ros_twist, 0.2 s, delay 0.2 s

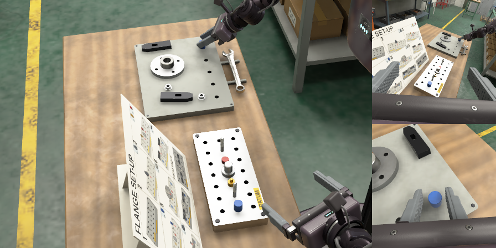R 304 -609 30, 60 -46 -66, -61 -79 -1, 35. L 491 271 340, 11 -95 -28, -98 -15 13, 110. Base. Camera 901 826 1208, -24 -66 -71, -93 38 -4

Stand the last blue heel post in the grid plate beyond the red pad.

right_twist: {linear: {x: 0.000, y: -0.002, z: -0.004}, angular: {x: 0.00, y: 0.00, z: 0.00}}
right_gripper: {position: 0.035}
left_twist: {linear: {x: -0.002, y: 0.002, z: 0.000}, angular: {x: 0.00, y: 0.00, z: 0.00}}
left_gripper: {position: 0.110}
cmd_vel: {linear: {x: 0.000, y: 0.000}, angular: {z: 0.00}}
